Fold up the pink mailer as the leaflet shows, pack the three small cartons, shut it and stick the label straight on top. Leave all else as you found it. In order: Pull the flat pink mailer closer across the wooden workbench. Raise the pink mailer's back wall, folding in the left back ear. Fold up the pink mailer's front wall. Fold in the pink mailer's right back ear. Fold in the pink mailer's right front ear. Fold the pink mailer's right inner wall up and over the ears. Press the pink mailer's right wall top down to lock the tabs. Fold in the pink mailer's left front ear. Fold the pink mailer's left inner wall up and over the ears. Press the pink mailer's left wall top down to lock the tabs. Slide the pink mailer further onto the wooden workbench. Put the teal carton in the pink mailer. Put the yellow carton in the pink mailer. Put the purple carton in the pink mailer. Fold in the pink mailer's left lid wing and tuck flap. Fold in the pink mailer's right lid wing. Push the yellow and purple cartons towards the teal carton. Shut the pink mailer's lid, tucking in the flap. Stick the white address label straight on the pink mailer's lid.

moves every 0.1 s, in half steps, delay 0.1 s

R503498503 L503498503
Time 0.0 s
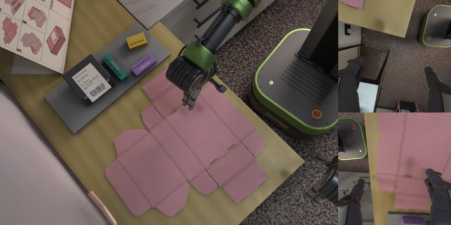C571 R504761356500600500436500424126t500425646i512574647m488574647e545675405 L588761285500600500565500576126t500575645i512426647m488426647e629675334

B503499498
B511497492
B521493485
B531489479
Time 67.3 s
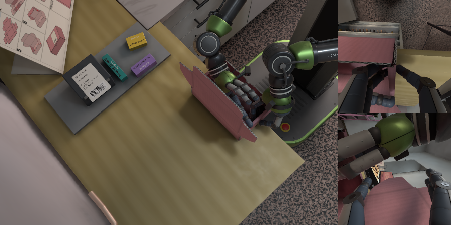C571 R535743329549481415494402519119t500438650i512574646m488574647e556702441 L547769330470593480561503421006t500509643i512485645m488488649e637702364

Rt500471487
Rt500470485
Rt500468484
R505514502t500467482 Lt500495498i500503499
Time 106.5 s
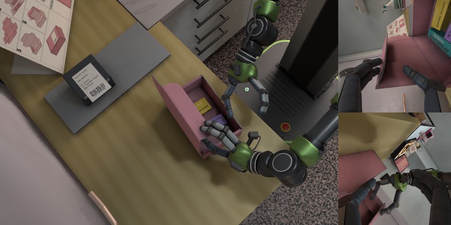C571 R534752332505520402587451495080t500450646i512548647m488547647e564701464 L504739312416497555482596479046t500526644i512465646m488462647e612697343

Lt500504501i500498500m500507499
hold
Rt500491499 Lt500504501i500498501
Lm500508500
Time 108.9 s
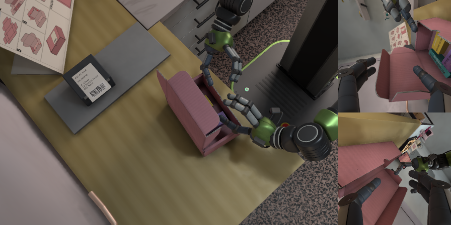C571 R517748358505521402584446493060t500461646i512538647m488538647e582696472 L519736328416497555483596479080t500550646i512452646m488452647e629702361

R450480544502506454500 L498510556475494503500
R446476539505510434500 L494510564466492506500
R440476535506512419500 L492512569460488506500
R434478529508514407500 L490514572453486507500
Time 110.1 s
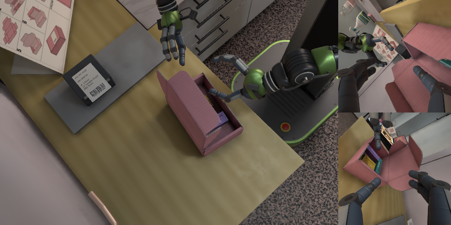C571 R483742372513518403464409478060t500461646i512538647m488538647e552702445 L513745359408520533485559421080t500550646i512452646m488452647e650700366

R428500473504498482500 L496526508
R406500454504496494500 L496534500
R381498431506494500500 L493544494
R383496426 L493542492
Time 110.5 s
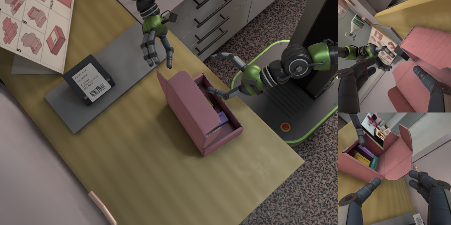C571 R471742368516518403450417476060t500461646i512538647m488538647e534698440 L512749361407520530485553416080t500550646i512452646m488452647e649701365

R422496450505498502500 L494528496
hold
R497500497
Lt500503499
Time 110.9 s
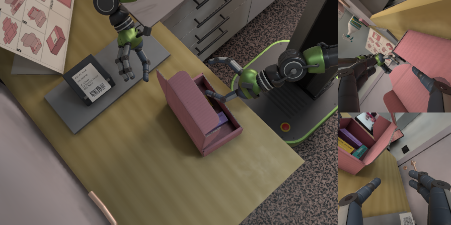C571 R455742359518520404451417473060t500461646i512538647m488538647e514688433 L511753360407521529485551415078t500547646i512452646m488452647e646701365

hold
Lt500504499
hold
R502502499 Lt500505499
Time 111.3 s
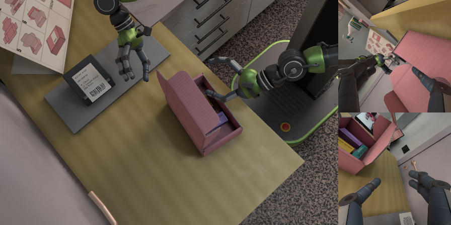C571 R455742359518521404451417473060t500461646i512538647m488538647e514689433 L511753360407521529485550415078t500547646i512452646m488452647e645701365

hold
hold
Lt500505500
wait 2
R529496468 Lt500504499
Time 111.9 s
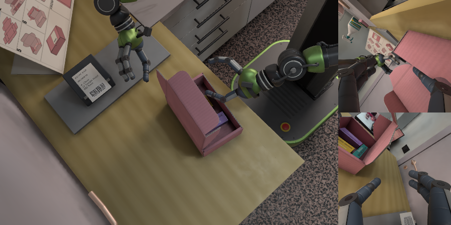C571 R455742359518521404451417473060t500461646i512538647m488538647e514689433 L511753360407522529485550415080t500549646i512452646m488452647e645701364

R556494443500502500500
R567498456502504493500
R561502492502504489500
R555508516503504484500
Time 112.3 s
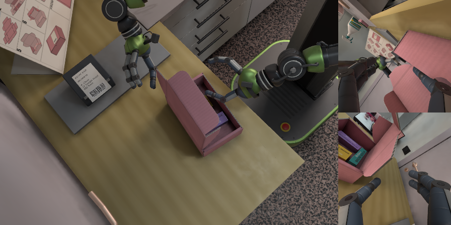C571 R462742352517521404450418473060t500461646i512538647m488538647e521692432 L510753360407522529485550415080t500549645i512452646m488452647e645701364

R554510514502504482500
R553510499502504478500 Lt500504500
R549508482503506473500 L506512498t500504500
R545506466504504475500t500498500
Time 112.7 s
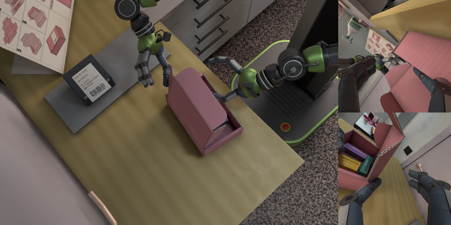C571 R471743354517521404441424473058t500463646i512538647m488538647e528695434 L511753360407522529486550415081t500550645i512452646m488452647e645701364

R536504453503502484500t500496500
R526500450500500500500t500495500 Lt500499500
R517492453497496514500
R513486461494492534500 Lt500497500
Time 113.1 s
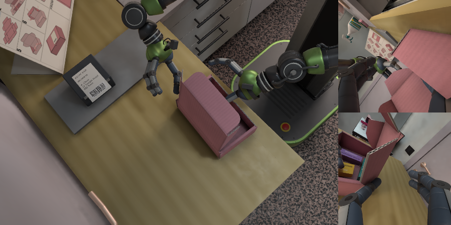C571 R477745347517521404433430473060t500461645i512538647m488538647e530696433 L511755360407521529485552416084t500553645i512452646m488452647e645701365

R509482467491490546500
R507486478492492537500 Lt500498500
hold
Rt500501500
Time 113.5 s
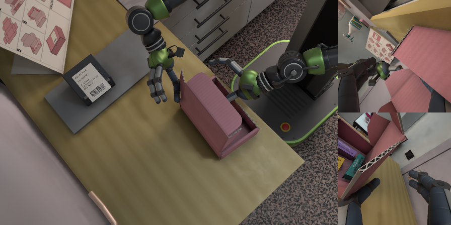C571 R479742341517521404452417473062t500459645i512538647m488538647e534697432 L511755360407520530485553416081t500550645i512452646m488452647e646701365

hold
Rt500502500
Rt500501500
hold
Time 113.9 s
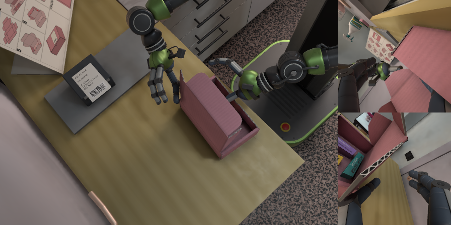C571 R479742340517521404454415473061t500460645i512538647m488538647e534697432 L511755360407521530485553416081t500550645i512452646m488452647e645701365

R503496503
hold
hold
hold
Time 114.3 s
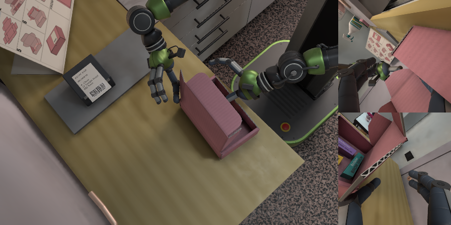C571 R479742340517521404454415473061t500461645i512538647m488538647e534697432 L511755360407520530485553416081t500550645i512452646m488452647e645701365

R493498511 L512480504
R484498521 L526460507
R481498529 L559456516500496500500
R486496531 L581464523500494500500
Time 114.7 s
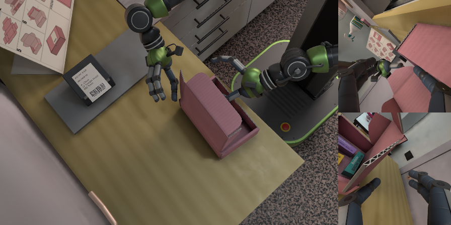C571 R477742342517521404454415473061t500461645i512538647m488538647e533697432 L513752360407521529485553416081t500550645i512452646m488452647e648701365

R491494533500500496500 L569486519
R499492537502498493500 L536506510
R504492539503496490500 L507534502
R508492538502494489500 L495550498
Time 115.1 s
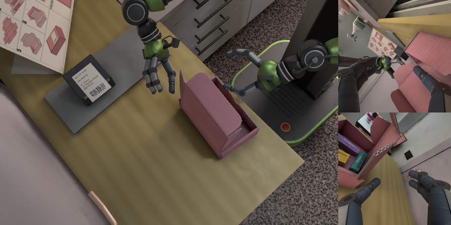C571 R475741348518521404452417473061t500461645i512538647m488538647e532697434 L524748363406521527488553416080t500550645i512452646m488452647e659698364

R508494527 L495540498
R506496515500498496500
Lt500508500
Lt500510500
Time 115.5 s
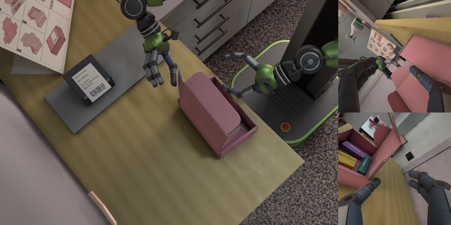C571 R476740353521521405449419471061t500461645i512538647m488538647e533697435 L523753363406520526487551415072t500542645i512452646m488452647e657699364

L505520502t500512500
Lt500513500
Lt500515500
R497500499 Lt500516500
R497500497 Lt500518500
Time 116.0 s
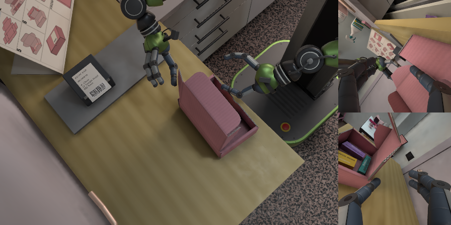C571 R477740353521521405448419471061t500461645i512538647m488538647e533697435 L523753363406520526487550415073t500542645i512452646m488452647e657699364

Lt500518499
Lt500519499
Lt500520498
hold
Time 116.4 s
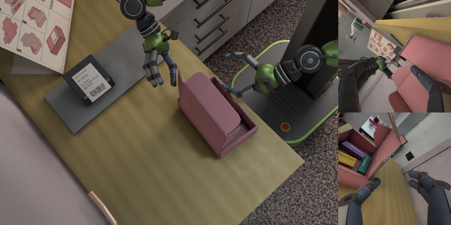C571 R476740353521521405449419471061t500461645i512538647m488538647e532697435 L523752363406520526486550415075t500544646i512452646m488452647e657699364

Lt500521497
Lt500521497
Lt500522497
Lt500522497
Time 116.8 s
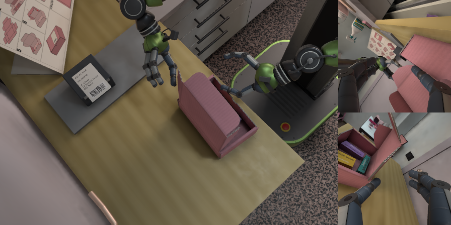C571 R476740353521521405449419471061t500461645i512538647m488538647e532697435 L522752363406519527486550415077t500546646i512452646m488452647e657699364

Lt500522496
R507502502501500497500 Lt500523496
R523508504502500493500
R537512501502500489500
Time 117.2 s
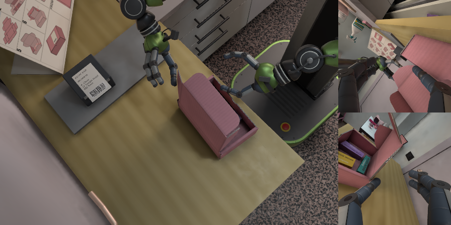C571 R477740353522521405448420471061t500461645i512538647m488538647e532697435 L522752363406519527486550415079t500548646i512452646m488452647e657699364

R545516494503502484500 Lt500522496
R543514484506504481500
R539514473507504478500
R531512463506504481500
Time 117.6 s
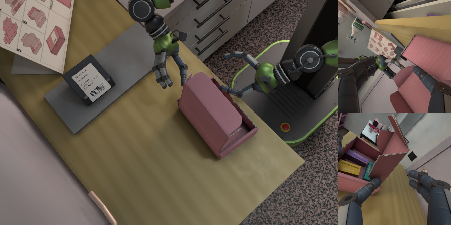C571 R484742352522521405440426470059t500462645i512538647m488538647e536698436 L522752363406519527486550414080t500549645i512452646m488452647e657699364

R524512455503502486500
R516508451499500496500t500498501
R511504449497498510500t500497501 Lt500520497
R506496453493494526500
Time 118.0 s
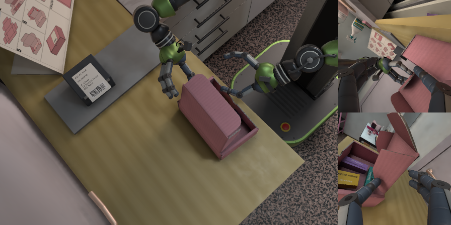C571 R488744345523521405435431469060t500461646i512538647m488538647e536698434 L522752363406519527486550414081t500550645i512452646m488452647e657699364

R506486459490492542500
R506484470490492542500t500499500 Lt500519497
Lt500518497
R503496490498498511500
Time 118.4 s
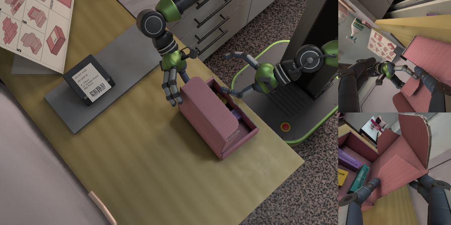C571 R490742339523521405453417470062t500460646i512538647m488538647e538698433 L522752363406519527486549414083t500552645i512452646m488452647e657699364

R500500496t500501500 Lt500516497
Lt500515498
hold
R495502504501502487500t500502500 Lt500514498
R490508514508506463500
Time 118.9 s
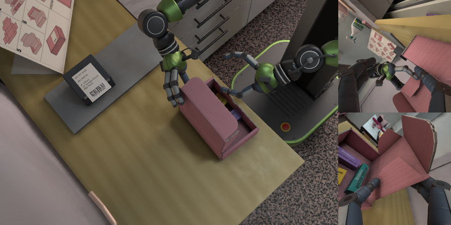C571 R490742338523522405456415470062t500460646i512538647m488538647e539699433 L522752363406519526486549414083t500552645i512452646m488452647e657699364

R486510525510508453500 Lt500514498
R484508532509506460500 Lt500513498
R482502537505502479500
R482498539500500496500t500502499 Lt500513498
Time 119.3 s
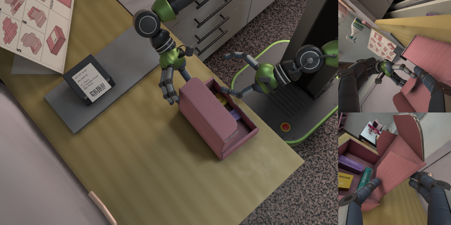C571 R488743342524521405438428468061t500460646i512538647m488538647e535697432 L522752363406519526486550414082t500551646i512452646m488452647e657699364

R477494536498498507500 Lt500513498
R475492531497496514500
R476492522497496514500 L507514502t500512498
R485496512t500499501 L507492502
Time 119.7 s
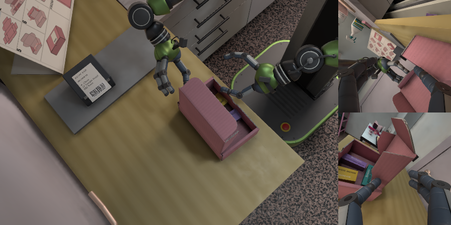C571 R485742348524521405437429468059t500462645i512538647m488538647e534697434 L522752363406519526486549414082t500551646i512452646m488452647e657699364

L506476498508498493500
L504470494505496490500t500509499
L501472485500490477500t500501500
L498482473493482458500t500491501
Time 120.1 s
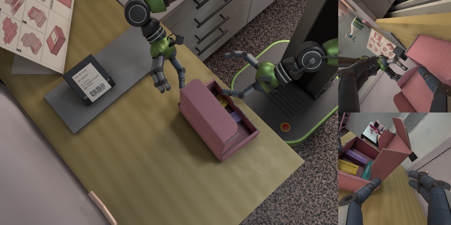C571 R482742350525521405441426468060t500461646i512538647m488538647e533697434 L523750363406522526488552415091t500560644i512452646m488452647e659698364

L494490462490476440500t500489501
L491498454487472426500t500491501
L490502450487472424500
L488504451487472426500
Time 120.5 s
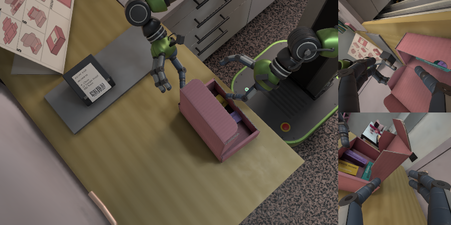C571 R482742350525521405442425468060t500461646i512538647m488538647e534697434 L522748355416552512516546413082t500552645i512452646m488452647e652700363

R500500500 L486508452487474430500t500499500
L484510451488474432500
L480512448486474435500
L478514446486474435500
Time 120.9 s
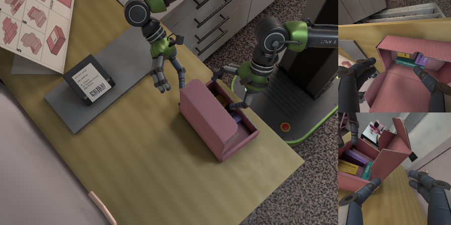C571 R482742350525521405441425468060t500461646i512538647m488538647e534697434 L520750346445584495546525415081t500550645i512452646m488452647e629702364

L481512456489478447500
L490506474492486467500
L500502489497494486500
hold
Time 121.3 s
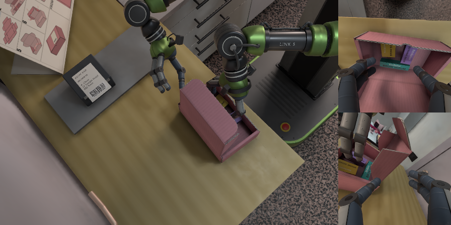C571 R482742350525521405441426468060t500461646i512538647m488538647e534697434 L517753338477596484562502422080t500550645i512452646m488452647e606698363

hold
hold
hold
hold
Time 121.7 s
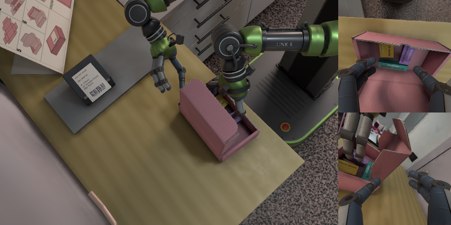C571 R482742350525521405441425468060t500461646i512538647m488538647e534697434 L518753338479596484562501422080t500550645i512452646m488452647e605698363

R502500499 L501500497
hold
hold
hold
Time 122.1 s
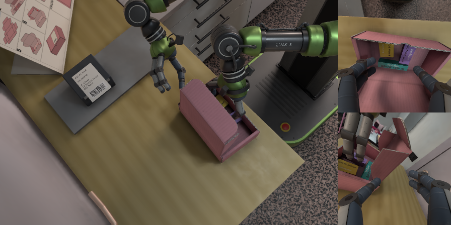C571 R482742350525521405441425468060t500461646i512538647m488538647e534697434 L517753338479596484562501422080t500550645i512452646m488452647e605698363

R504498500 L504520499506502493500t500504500i500496500m500496500
L501540497512504485500t500512500i500487500m500488500
L501556497512502485500t500518500i500482500m500481500
L499558498507502491500i500485500m500485500
